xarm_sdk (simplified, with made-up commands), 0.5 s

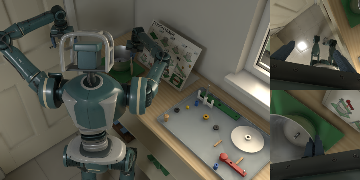R 606 -119 911, 0 20 -98, 4 -98 -20, 4. L 357 218 1177, 0 0 -100, 0 -100 0, 110. Base. Camera -907 -292 2203, 68 7 -73, 9 -100 -1
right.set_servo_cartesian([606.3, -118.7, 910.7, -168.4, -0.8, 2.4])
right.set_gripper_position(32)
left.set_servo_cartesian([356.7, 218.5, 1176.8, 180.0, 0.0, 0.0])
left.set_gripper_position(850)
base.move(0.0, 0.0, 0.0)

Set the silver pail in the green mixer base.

right.set_servo_cartesian([600.8, -119.1, 908.8, -168.3, -0.9, 2.3])
right.set_gripper_position(0)
left.set_servo_cartesian([357.1, 218.3, 1176.6, 180.0, 0.0, 0.0])
